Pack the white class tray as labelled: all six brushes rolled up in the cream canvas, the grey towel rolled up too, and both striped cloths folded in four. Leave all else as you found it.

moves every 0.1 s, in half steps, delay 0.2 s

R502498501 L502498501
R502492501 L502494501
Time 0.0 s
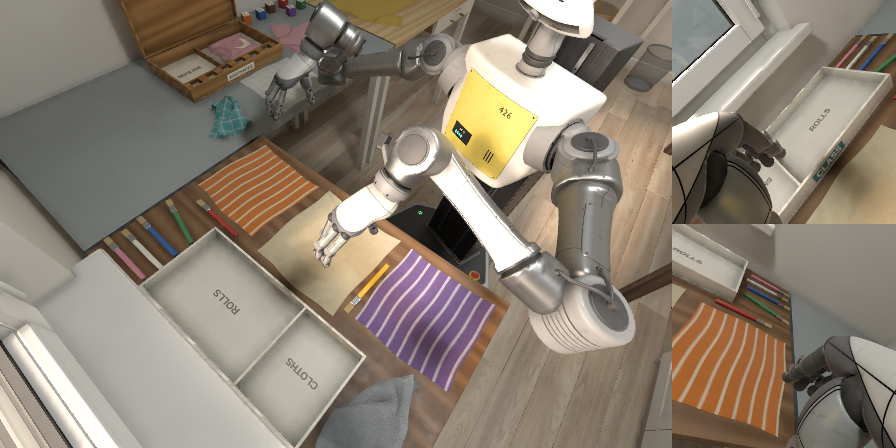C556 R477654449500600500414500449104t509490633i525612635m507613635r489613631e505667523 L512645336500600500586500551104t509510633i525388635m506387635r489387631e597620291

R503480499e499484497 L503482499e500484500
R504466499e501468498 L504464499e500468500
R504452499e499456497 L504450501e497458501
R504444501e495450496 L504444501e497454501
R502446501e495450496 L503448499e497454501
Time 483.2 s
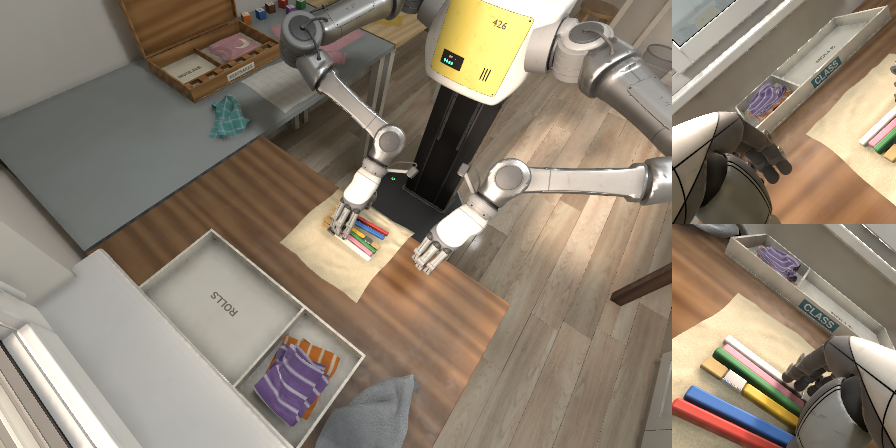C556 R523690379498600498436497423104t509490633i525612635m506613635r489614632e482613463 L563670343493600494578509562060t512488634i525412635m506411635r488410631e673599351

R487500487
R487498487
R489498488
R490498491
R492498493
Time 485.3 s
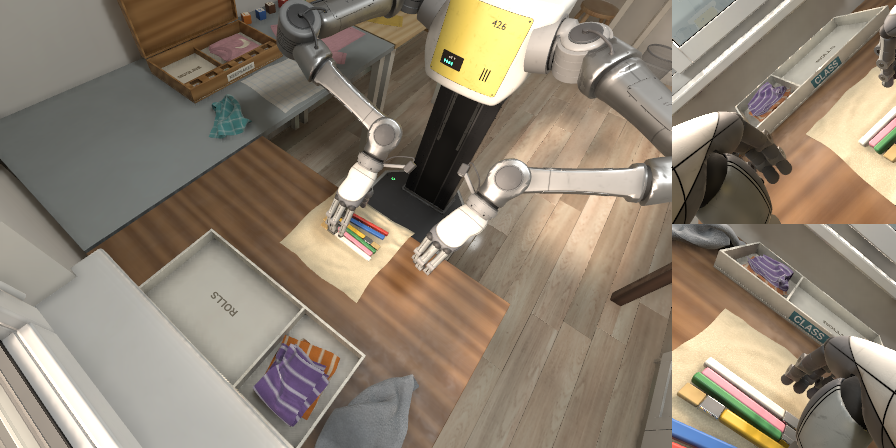C556 R519682376499600498436498423099t509494633i525609636m506609635r489609631e481607463 L563670343493600494578509562060t512488634i525412635m506411635r488410631e673599351

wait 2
Ri499500500m500498500
R499498502t500499500i498501499m499484499r500492501
Rt500498500i495502499m499455483r499462493
Rt499497500i493503499m500444457r499441470
Rm501461451r500449445
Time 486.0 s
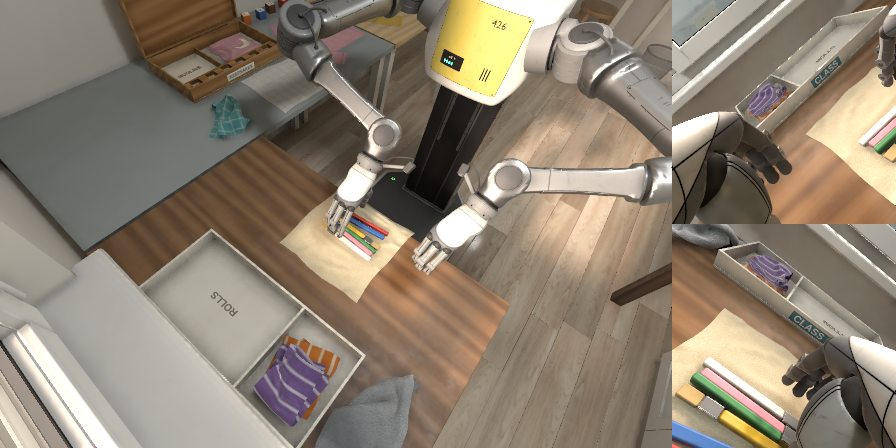C556 R519682375499600498436498423089t509493633i522610635m505586632r488594631e481607463 L563670343493600494578509562060t512488634i525412635m506411635r488410631e673599351

Rt500499500i497501500m501485465r500475454
Rr501495477
Rr502499493
Rr501501495
R503496505t500502500i499499500
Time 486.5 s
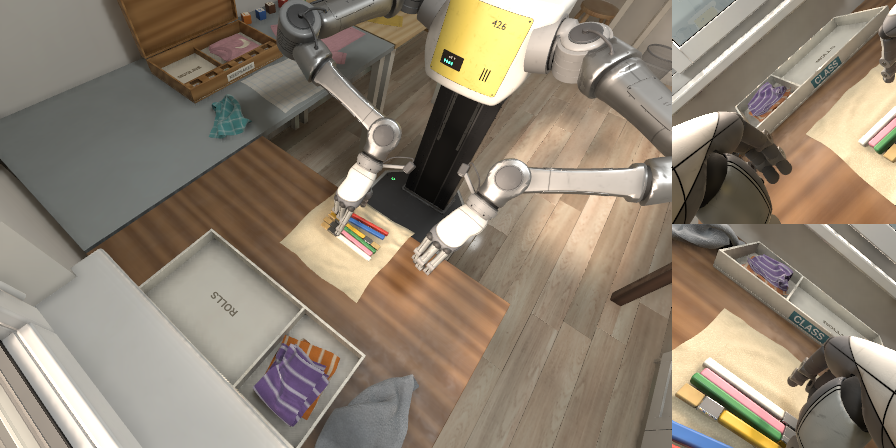C556 R519682375499600498436498423072t509490633i517611635m506547581r489543576e481607463 L563670343493600494578509562060t512488634i525412635m506411635r488410631e673599351

R503492509502498501500t500507502i499494502m501500499r500500497
R505490512503496499500t500502500i499499500m501500500r500500499
R505492512501496498500t501504500i500498500
R507492511500496500500i500497499
R507494511500496500500t500504500i500496500
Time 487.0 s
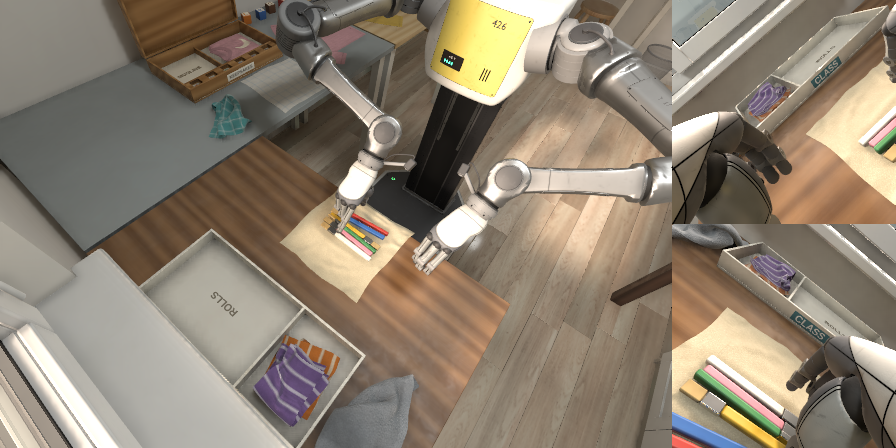C556 R520681377499600499438499422065t509495634i516607636m507547580r489543571e480606464 L563670343493600494578509562060t512488634i525412635m506411635r488410631e673599351

R505494510t501504500i500496500
R505496510501498498500t501504500i500495500
R505496510501496498500t500504500
R505496510t501504500i500496500
R503496509500498500500t501506499i500496499
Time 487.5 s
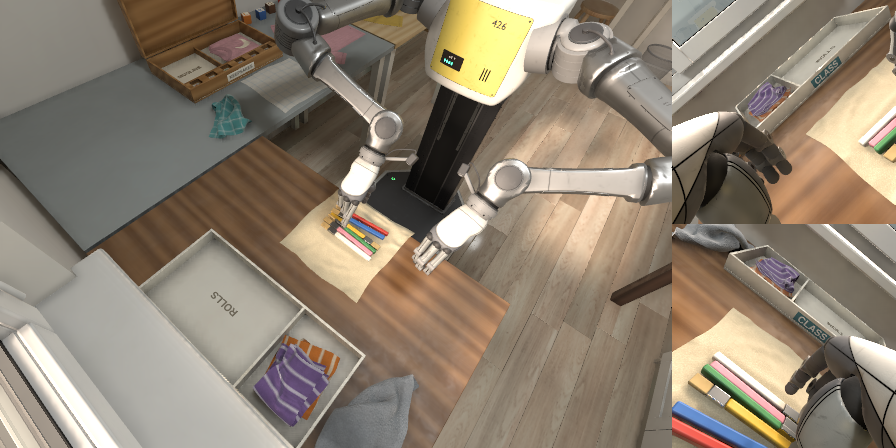C556 R522680379500600500440500420055t511502634i516598636m507547580r489543571e479606465 L563670343493600494578509562060t512488634i525412635m506411635r488410631e673599351

R503498509500498500500t501504500i500496499
R503498509500498500500t501505498i500495497
R503498509500498500500t501506495i500495495
R504500508500498500500i500495495
R504502508500498500500t501504495i500496495
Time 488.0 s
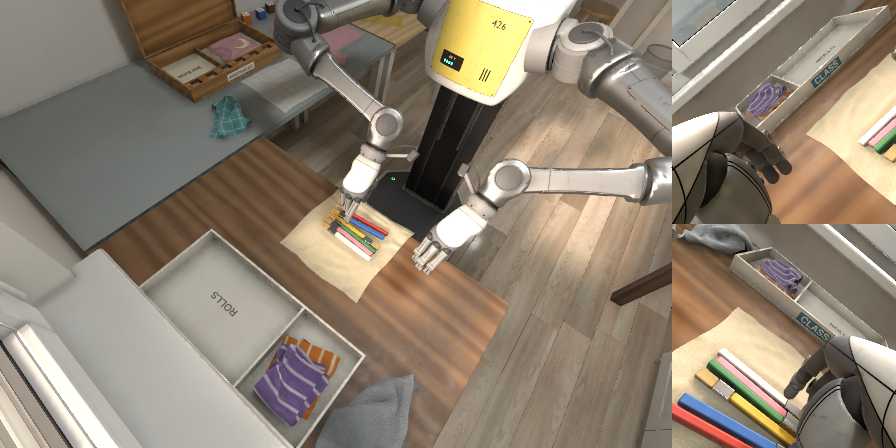C556 R523680381500600500442500419042t512510632i516590632m507547580r489543571e479605466 L563670343493600494578509562060t512488634i525412635m506411635r488410631e673599351

R502502507500498500500t501504495i500496495
R502502507500498500500t501504495i500496495
R504502508500498500500t501503496i500495496
R504504508500498500500t501502497i501495498e500498500
R502506507500498500500t501505499i501495500
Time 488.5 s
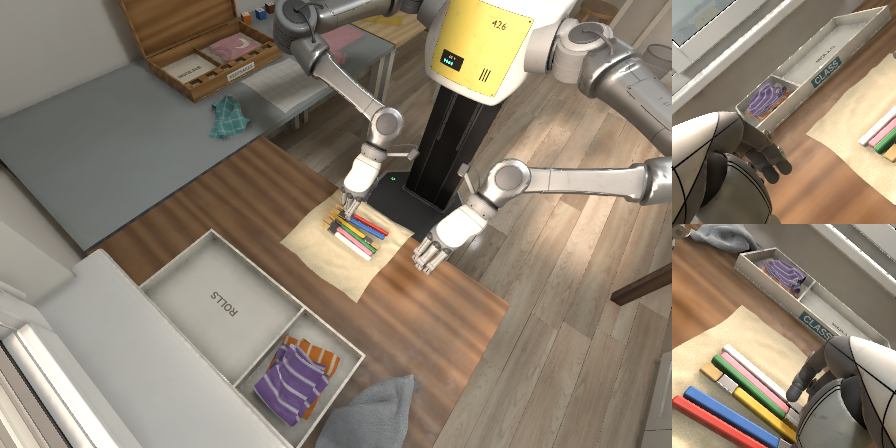C556 R524681382500600500444500417031t514517623i516583624m507547580r489543571e478606467 L563670343493600494578509562060t512488634i525412635m506411635r488410631e673599351

R502506507500498500500t501508500i500495501
R502508507500498500500t501509500i500495500
R502508507500498500500t500501500i500499499
R503508505500498500500t500503499i501491498m500500498r500500499
R503508505t500501500i500499500m499500500r500500501
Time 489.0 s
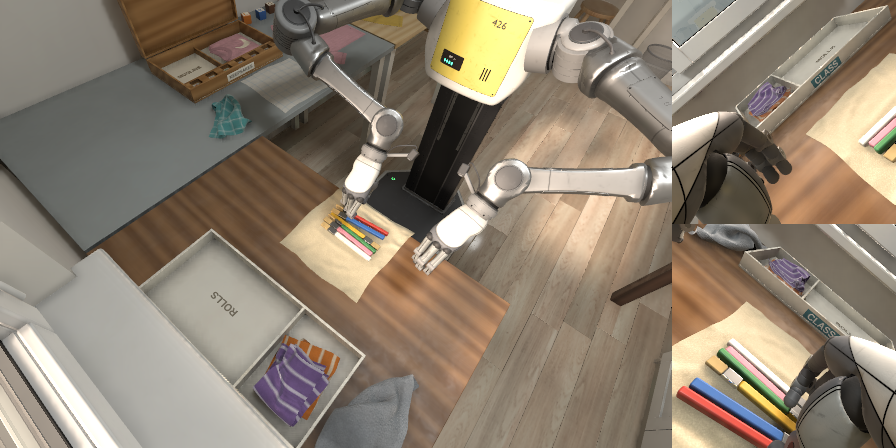C556 R524683383500600500445500416019t516526622i517575623m507547580r489543571e478607467 L563670343493600494578509562060t512488634i525412635m506411635r488410631e673599351

R503510505500498500500t501504500i501497501r500500501
R501510504t500504500i500497501
R501508504t501505500
Rt501504500
Rt500502500i500497499r500500499
